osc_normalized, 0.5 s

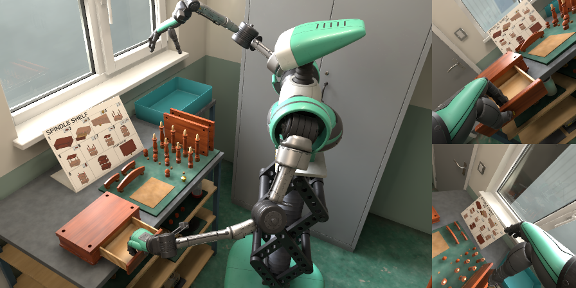R 556 -168 570, 0 0 -100, 100 0 0, 96, tips 15 -12 123, 21 106 124, 4 106 125, -13 107 122, -28 104 102. L 511 422 62, 23 -19 -95, -83 47 -29, 8, tips 15 -27 125, 22 -50 126, 4 -50 124, -13 -47 122, -27 -48 109. Base. Camera 163 1240 1112, 10 -82 -57, -99 -14 3

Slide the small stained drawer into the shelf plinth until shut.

[0.000, 0.000, 0.000, 0.000, 0.000, 0.000, -1.00, 0.000, 0.000, 0.000, 0.000, 0.000, 0.000, 0.000, 0.000, 0.000, 0.000, 0.000, 0.000, 0.000, 0.000, 0.000, 0.039, -0.015, 0.008, 0.011, 0.019, 0.000, 1.00, 0.007, -0.003, -0.003, 0.000, 0.007, -0.007, 0.000, 0.000, 0.000, 0.000, 0.000, 0.000, 0.000, 0.000, 0.000, 0.000, 0.000, 0.000]
